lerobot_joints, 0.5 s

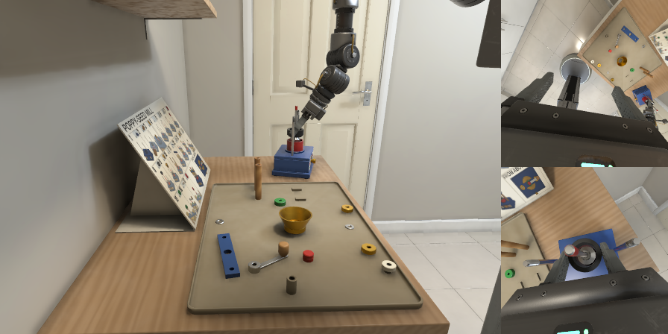R joints 15 104 -105 114 29 -32 -59, 172 -698 1008, 40 -41 -82, -72 -70 0, 58. L joints 154 -13 -132 87 -26 64 -156, 455 -50 1431, 0 0 -100, 0 -100 0, 110. Torso joints 935. Base. Camera 876 193 1275, -48 -81 -34, -86 51 -1
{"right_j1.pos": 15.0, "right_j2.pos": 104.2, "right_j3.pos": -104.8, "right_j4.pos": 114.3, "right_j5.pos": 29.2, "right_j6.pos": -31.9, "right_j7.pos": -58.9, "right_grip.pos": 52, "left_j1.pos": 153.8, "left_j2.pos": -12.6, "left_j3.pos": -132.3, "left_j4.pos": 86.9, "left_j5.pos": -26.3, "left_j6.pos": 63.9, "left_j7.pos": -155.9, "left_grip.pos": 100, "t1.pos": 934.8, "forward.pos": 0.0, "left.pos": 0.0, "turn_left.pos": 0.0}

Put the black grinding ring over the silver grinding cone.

{"right_j1.pos": 14.8, "right_j2.pos": 102.3, "right_j3.pos": -105.3, "right_j4.pos": 113.0, "right_j5.pos": 30.2, "right_j6.pos": -32.5, "right_j7.pos": -59.0, "right_grip.pos": 41, "left_j1.pos": 153.8, "left_j2.pos": -12.6, "left_j3.pos": -132.3, "left_j4.pos": 86.9, "left_j5.pos": -26.3, "left_j6.pos": 63.9, "left_j7.pos": -155.9, "left_grip.pos": 100, "t1.pos": 934.9, "forward.pos": -0.2, "left.pos": 0.0, "turn_left.pos": 0.0}
